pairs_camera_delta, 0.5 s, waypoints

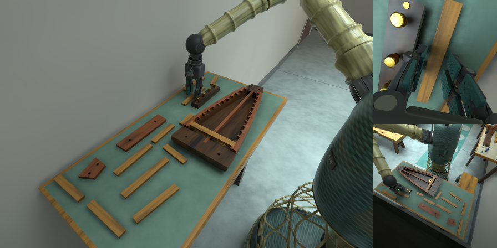R 37 -164 1012, -1 75 66, -82 -38 42, 34. Base. Camera 587, 0 -74 -67

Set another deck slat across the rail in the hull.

position x=+0 y=+7 z=+7 | base forward=+0 left=+0 turn_left=+0.0
